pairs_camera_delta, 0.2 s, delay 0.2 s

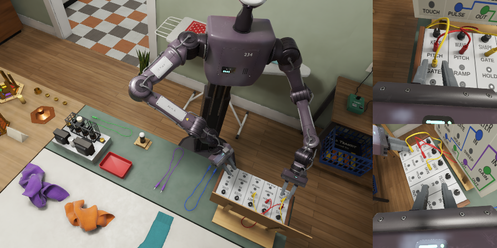R 211 216 1190, 54 78 32, -70 63 -33, 26. L 486 347 1239, -34 92 16, -91 -37 20, 27. Base. Camera 1277, 7 -59 -80

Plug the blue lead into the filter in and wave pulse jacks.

R: position x=+1 y=-60 z=+22 rotation rx=+23.9 ry=+13.4 rz=+7.6 | L: position x=+26 y=-81 z=-10 rotation rx=-0.9 ry=+0.0 rz=+1.2 | base forward=+0 left=+0 turn_left=+0.0
